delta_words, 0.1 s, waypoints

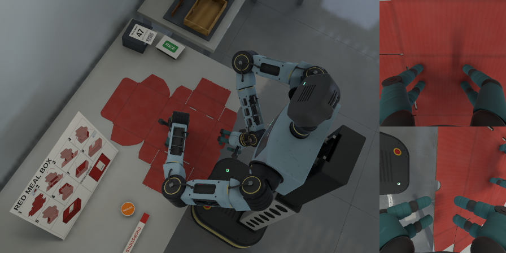R 328 1577 565, -47 87 18, -81 -50 31, 33, tips 19 -25 109, 19 25 110, -19 25 110, -19 -25 109. L 111 1577 575, 0 100 0, 45 0 89, 72, tips 19 44 131, 19 -44 131, -19 -44 131, -19 44 131. Base. Camera 1594, 10 92 37, 99 -11 0

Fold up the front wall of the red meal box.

R left 1 down 8 away 3 tipaway 0 close 1t500501500i500499500m500499500r500501500 L down 11 near 2 tipaway 0 open 2t500501500i500499500m500500500r500501500 B499501500
